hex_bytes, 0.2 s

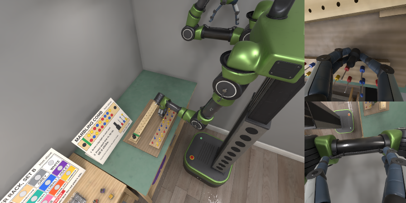R 389 373 916, 0 100 0, -83 0 55, 126, tips 0 -75 146, 12 74 147, -12 74 147. L -5 1063 755, -13 98 -16, 60 21 77, 19, tips 0 18 144, 12 -18 146, -12 -18 146. Base. Camera 1898, -7 76 65, 100 9 0

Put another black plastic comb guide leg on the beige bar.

8008008008008008000008008008008008008008008008008047D27378007FD7F2F6C800800800800800800800800800800800800
